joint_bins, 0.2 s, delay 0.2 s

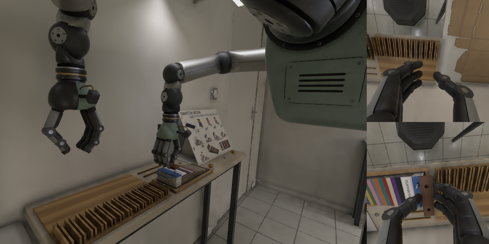R joints 93 7 -107 94 -71 2 86, 471 30 927, -1 3 -100, -1 100 3, 22, tips 0 -21 144, 23 19 146, 0 19 146, -23 19 146. L joints 124 55 -128 112 -74 14 53, 484 334 1040, -1 0 -100, -1 100 0, 21, tips 0 20 144, 23 -19 147, 0 -19 147, -23 -18 146. Torso joints 796. Base. Camera 28 496 1166, 63 -77 -14, -77 -64 5

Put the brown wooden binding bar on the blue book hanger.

130 134 124 131 132 129 125 15 128 128 128 128 128 128 128 128 128 128 128 128 128 128 128 128 128 128 128 44 128 128 128 128 128 128 128 128 128 128 128 128 128 128 128 128
